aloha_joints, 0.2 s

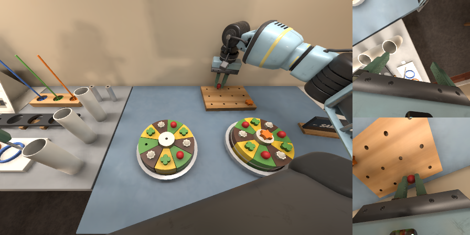R joints 124 44 -86 69 -91 95 -126, 629 -359 45, 1 0 -100, 49 87 0, 20. L joints 150 67 -86 123 117 -108 96, 380 308 194, -1 0 -100, -58 81 0, 110. Torso joints 326. Base. Head -16 50. Camera 214 -22 382, 62 -18 -77, -28 -96 0
[2.617, 1.169, -1.495, 2.144, 2.035, -1.890, 1.682, 1.00, 2.167, 0.769, -1.509, 1.210, -1.585, 1.650, -2.191, 0.18, 0.326, 0.000, 0.000, 0.000, -0.281, 0.871]

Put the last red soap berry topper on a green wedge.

[2.617, 1.170, -1.494, 2.145, 2.035, -1.890, 1.682, 1.00, 2.229, 0.762, -1.483, 1.263, -1.559, 1.729, -2.129, 0.14, 0.326, 0.000, 0.000, 0.000, -0.281, 0.871]
